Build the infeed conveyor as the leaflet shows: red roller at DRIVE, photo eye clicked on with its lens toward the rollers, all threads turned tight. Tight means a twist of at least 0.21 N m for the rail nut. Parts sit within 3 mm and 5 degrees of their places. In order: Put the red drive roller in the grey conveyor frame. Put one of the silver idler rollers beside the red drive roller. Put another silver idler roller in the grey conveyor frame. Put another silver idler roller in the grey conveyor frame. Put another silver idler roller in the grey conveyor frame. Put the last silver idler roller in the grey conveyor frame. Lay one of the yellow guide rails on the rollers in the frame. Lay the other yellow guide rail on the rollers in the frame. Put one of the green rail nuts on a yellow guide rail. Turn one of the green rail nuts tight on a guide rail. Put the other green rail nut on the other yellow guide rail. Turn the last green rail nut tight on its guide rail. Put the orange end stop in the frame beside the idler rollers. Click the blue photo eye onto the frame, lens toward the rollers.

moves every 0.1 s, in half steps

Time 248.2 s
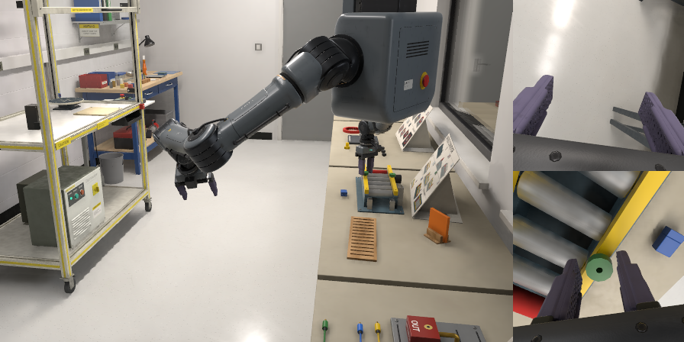C518 R622682792501600500420501440040e628588713 L451650642518585550598484492094e470582542

R500500500498398501500
R501500502498398501500
R500498500500396500500
R499500498500396500500
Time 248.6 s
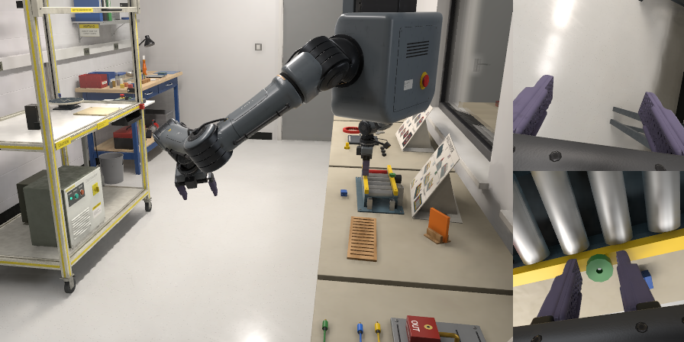C518 R622682792501600500487500401040e628582718 L451650642518585550598484492094e470582542

R500500500500398500500e496490508
R501498502500398500500e500496503
R500502500500398500500e500502500
R500502500500398500500e498500501
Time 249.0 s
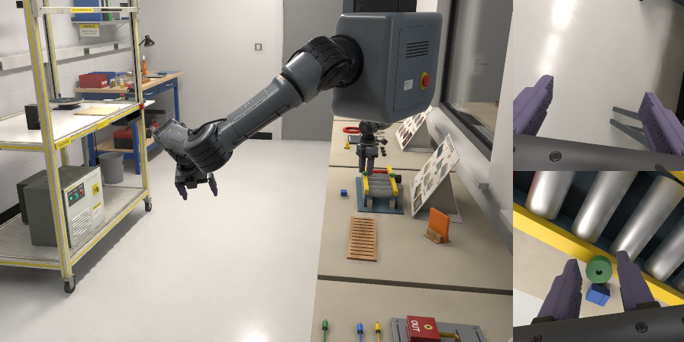C518 R622682792500600500560500420040e628580719 L451650642518585550598484492094e470582542

R499500498500396500500e499502498
R500498500500396500500e500500500
R500500500499404498500e498500501
R500500500500442500500
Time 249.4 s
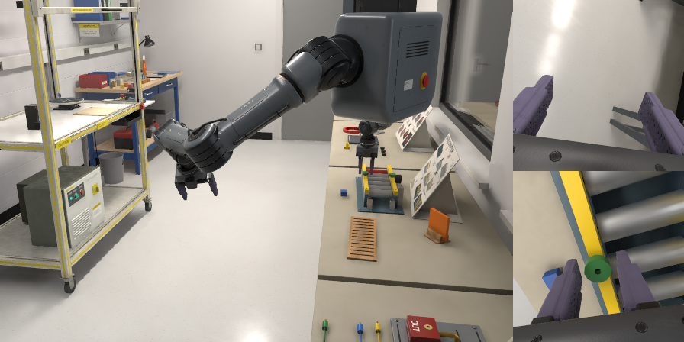C518 R622682792501600500598499480040e627580719 L451650642518585550598484492094e470582542

R500500500500480500500
hold
R498500501500500500460
hold
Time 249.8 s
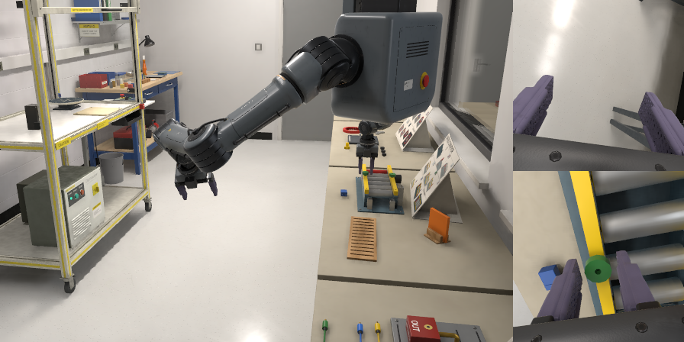C518 R622682792500600500599500484039e627580719 L451650642518585550598484492094e470582542

hold
hold
hold
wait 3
R500500500500546500500
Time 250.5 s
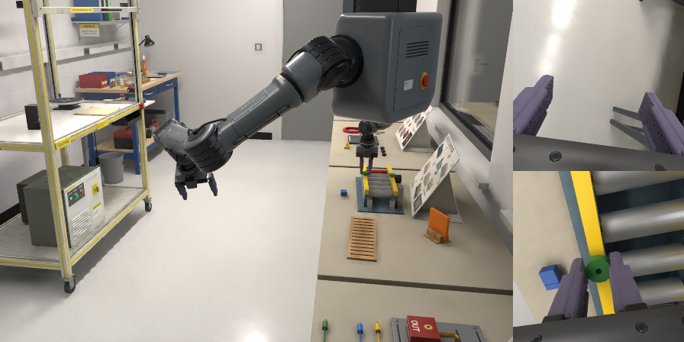C518 R622682792500600500599500484027e627580719 L451650642518585550598484492094e470582542

R500500500500590500500e505518486
R500500500500604500500
R500500500500606500500
R500500500500608500500
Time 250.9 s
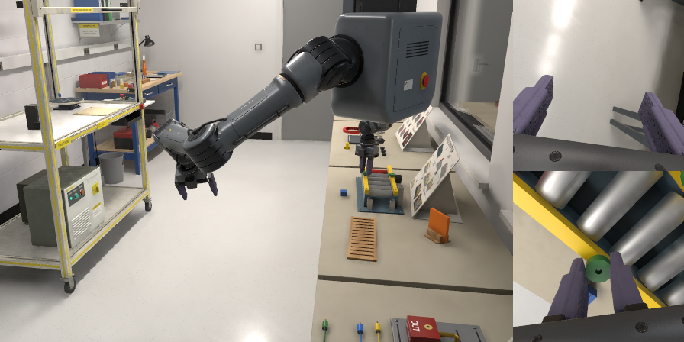C518 R622682792500600500570500428027e628584716 L451650642518585550598484492094e470582542

R500500500500606500500e496532474
R500500500500606500500
R498500501502606499500
R498500501502606499500
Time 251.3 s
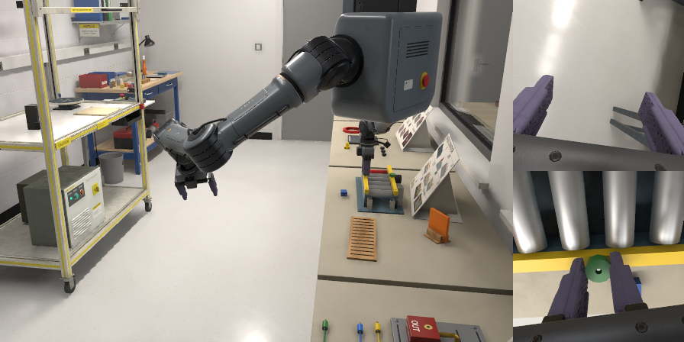C518 R622682792500600500496500400027e626591711 L451650642518585550598484492094e470581542

R500500503501606502500
R500500503501606502500
R500500503502606499500
R500500503502606499500
